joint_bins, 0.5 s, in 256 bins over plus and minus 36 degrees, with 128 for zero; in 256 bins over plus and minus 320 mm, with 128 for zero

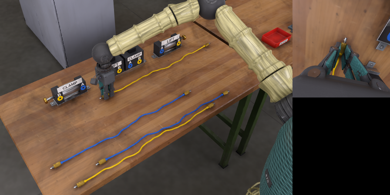R joints 127 50 36 87 -64 -70 -18, 803 -475 22, -1 1 -100, 62 -79 -1, 14. Torso joints 508. Camera 617 561 1069, 0 -69 -72, -100 -1 1

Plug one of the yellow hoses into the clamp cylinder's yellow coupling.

134 112 125 117 144 123 195 0 128
